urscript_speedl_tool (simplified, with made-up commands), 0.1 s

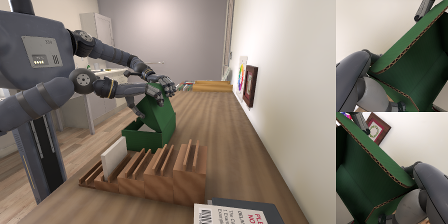R -66 170 559, 48 85 21, 80 -53 30, 57, tips 14 11 124, 21 83 126, 4 83 125, -13 83 121, -28 85 109. L -23 171 725, 33 85 -41, -57 52 63, 56, tips 14 -12 125, 21 -82 125, 4 -82 125, -12 -83 122, -28 -85 109. Camera 327, -1 31 95, 100 2 0

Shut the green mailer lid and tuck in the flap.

right: speedl(in_tool([0.042, -0.081, 0.036, -0.17, -0.08, -0.16]), a=5)
right: rq_move(107)
right: set_thumb([0.000, 0.000, 0.000])
right: set_index([0.000, 0.000, 0.000])
right: set_middle([0.000, 0.000, 0.000])
right: set_ring([0.000, 0.000, 0.000])
right: set_little([0.000, 0.000, 0.000])
left: speedl(in_tool([0.040, 0.077, 0.043, 0.16, -0.10, 0.17]), a=5)
left: rq_move(107)
left: set_thumb([0.000, 0.000, 0.000])
left: set_index([0.010, -0.003, 0.010])
left: set_middle([0.000, 0.000, 0.000])
left: set_ring([0.000, 0.000, 0.000])
left: set_little([0.000, 0.000, 0.000])
